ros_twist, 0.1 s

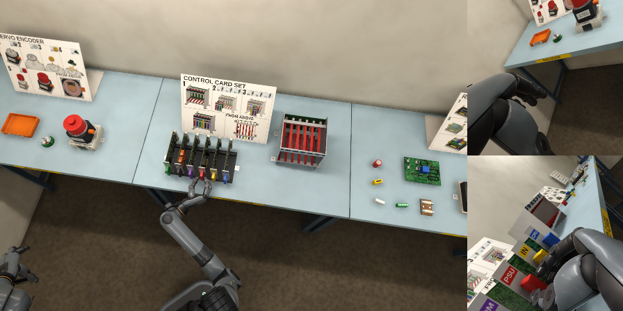R 531 -415 73, 73 -68 0, -68 -73 -1, 16, tips 17 29 124, 25 61 125, 6 61 125, -14 60 121. L 547 263 232, 0 0 -100, -100 0 0, 96, tips 17 13 122, 29 -106 123, 6 -107 125, -18 -107 121. Base. Camera 104 -305 1368, 32 -21 -93, -55 -83 0

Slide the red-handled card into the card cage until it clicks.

right_twist: {linear: {x: 0.012, y: -0.012, z: -0.004}, angular: {x: 0.00, y: 0.00, z: 0.00}}
right_gripper: {position: 0.008}
right_thumb: {thumb_x: -0.005, thumb_y: 0.016, thumb_z: 0.000}
right_index: {index_x: -0.001, index_y: -0.020, index_z: 0.000}
right_middle: {middle_x: 0.000, middle_y: -0.015, middle_z: 0.000}
right_ring: {ring_x: 0.002, ring_y: -0.018, ring_z: 0.000}
left_twist: {linear: {x: 0.000, y: 0.000, z: 0.000}, angular: {x: 0.00, y: 0.00, z: 0.00}}
left_gripper: {position: 0.096}
left_thumb: {thumb_x: 0.000, thumb_y: 0.000, thumb_z: 0.000}
left_index: {index_x: 0.000, index_y: 0.000, index_z: 0.000}
left_middle: {middle_x: 0.000, middle_y: 0.000, middle_z: 0.000}
left_ring: {ring_x: 0.000, ring_y: 0.000, ring_z: 0.000}
cmd_vel: {linear: {x: 0.000, y: 0.000}, angular: {z: 0.00}}
